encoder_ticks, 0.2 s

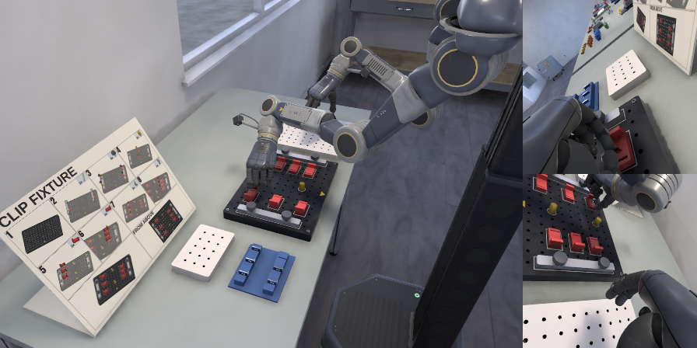R joints 16 6 3 106 35 -97 -62, 408 -204 98, 0 0 -100, 62 79 0, 80, tips 15 -1 124, 24 94 125, 6 94 125, -10 40 66, -21 39 59. L joints -23 40 -9 39 -38 -108 120, 511 159 27, -2 26 -97, 8 -96 -26, 0, tips 18 -38 106, 19 -52 108, 6 -43 68, -10 -42 60, -21 -41 55. Torso joints 725. Base. Camera 196 962 709, 28 -76 -59, -94 -35 1
2230,2120,2086,3251,2444,943,1342,80,15,-1,124,24,94,125,6,94,125,-10,40,66,-21,39,59,1785,2509,1945,2496,1620,814,3419,0,18,-38,106,19,-52,108,6,-43,68,-10,-42,60,-21,-41,55,725,0,0,2048

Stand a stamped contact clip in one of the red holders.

2230,2120,2086,3251,2444,943,1342,80,15,-1,124,24,94,125,6,94,125,-10,40,65,-21,39,59,1782,2509,1945,2485,1621,818,3427,0,18,-40,105,19,-50,107,6,-43,69,-10,-42,60,-21,-41,55,725,0,0,2048
